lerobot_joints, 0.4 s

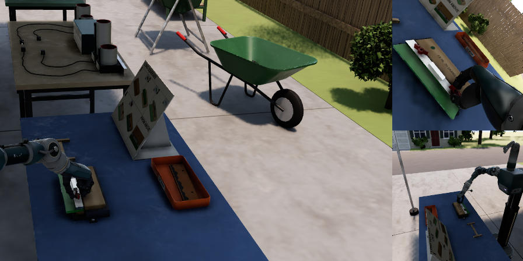R joints 28 77 -55 119 43 -39 36, 454 -257 63, 4 1 -100, 94 33 3, 20, tips 15 28 125, 24 64 125, 6 63 126, -10 42 58, -22 41 52. Torso joints 781. Base. Camera 266 -1697 999, 34 84 -43, 94 -33 8
{"j1.pos": 27.9, "j2.pos": 77.0, "j3.pos": -55.3, "j4.pos": 119.4, "j5.pos": 42.9, "j6.pos": -38.9, "j7.pos": 35.7, "grip.pos": 21, "thumb_x.pos": 14.6, "thumb_y.pos": 28.2, "thumb_z.pos": 124.7, "index_x.pos": 23.5, "index_y.pos": 64.1, "index_z.pos": 125.2, "middle_x.pos": 5.9, "middle_y.pos": 63.3, "middle_z.pos": 125.8, "ring_x.pos": -10.0, "ring_y.pos": 42.0, "ring_z.pos": 57.6, "little_x.pos": -22.0, "little_y.pos": 41.0, "little_z.pos": 52.3, "t1.pos": 781.4, "forward.pos": 0.0, "left.pos": 0.0, "turn_left.pos": 0.0}

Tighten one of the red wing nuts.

{"j1.pos": 27.2, "j2.pos": 79.5, "j3.pos": -53.1, "j4.pos": 122.7, "j5.pos": 39.6, "j6.pos": -39.0, "j7.pos": 42.5, "grip.pos": 30, "thumb_x.pos": 14.6, "thumb_y.pos": 24.8, "thumb_z.pos": 124.0, "index_x.pos": 23.6, "index_y.pos": 67.8, "index_z.pos": 125.2, "middle_x.pos": 5.9, "middle_y.pos": 68.8, "middle_z.pos": 124.9, "ring_x.pos": -10.0, "ring_y.pos": 41.3, "ring_z.pos": 63.9, "little_x.pos": -20.9, "little_y.pos": 39.4, "little_z.pos": 57.3, "t1.pos": 781.4, "forward.pos": -0.1, "left.pos": 0.1, "turn_left.pos": 0.0}
